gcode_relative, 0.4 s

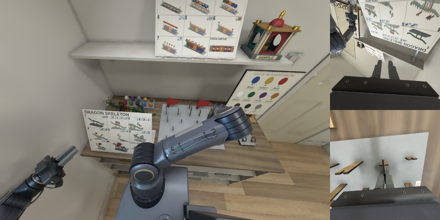R -316 -519 45, 0 0 -100, 1 100 0, 4. L 397 -231 271, -56 -82 14, 82 -57 -8, 18. Base. Head -86 49. Camera -24 -79 761, 5 -65 -76, -100 -7 0

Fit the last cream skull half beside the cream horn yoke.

T1 G91 G1 X0.1 Y-0.1 Z3.7 A0.0 B0.0 C0.0 S0.0
